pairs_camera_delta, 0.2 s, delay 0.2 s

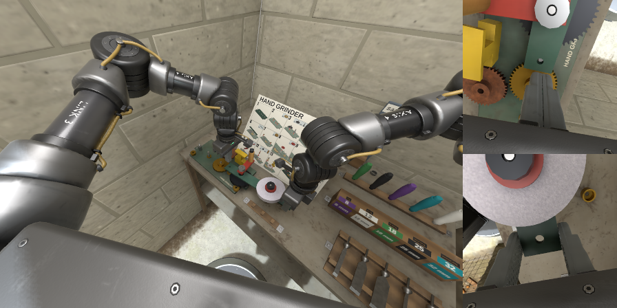R 195 165 522, 1 65 76, 68 -56 47, 40. L -13 19 648, 1 65 76, -68 56 -47, 0. Base. Camera 619, 0 -65 -76

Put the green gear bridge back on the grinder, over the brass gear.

R: position x=+1 y=-1 z=-2 rotation rx=-0.2 ry=-0.4 rz=-0.3 grip=-10 | L: position x=+1 y=+5 z=+5 rotation rx=-3.2 ry=+2.3 rz=-1.9 grip=+56 | base forward=+0 left=+0 turn_left=+0.0
